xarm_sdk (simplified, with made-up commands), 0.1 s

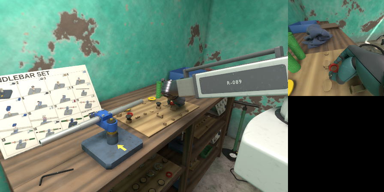R 680 -148 24, 62 -17 -77, -27 -96 0, 11, tips 16 22 122, 15 65 122, 7 32 77, -8 29 69, -16 30 60. Base. Camera -15 545 433, 77 -53 -36, -56 -83 2
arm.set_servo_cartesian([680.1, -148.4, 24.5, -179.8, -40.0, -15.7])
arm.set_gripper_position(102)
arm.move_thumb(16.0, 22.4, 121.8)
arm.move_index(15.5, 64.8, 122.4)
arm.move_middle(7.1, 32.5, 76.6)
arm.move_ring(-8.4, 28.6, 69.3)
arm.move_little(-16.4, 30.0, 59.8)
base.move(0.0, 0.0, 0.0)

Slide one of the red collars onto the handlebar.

arm.set_servo_cartesian([678.7, -145.0, 45.5, -178.5, -38.9, -17.6])
arm.set_gripper_position(3)
arm.move_thumb(16.0, 29.4, 120.8)
arm.move_index(16.5, 59.7, 121.4)
arm.move_middle(7.1, 31.5, 72.6)
arm.move_ring(-8.4, 28.6, 65.3)
arm.move_little(-16.4, 31.0, 58.8)
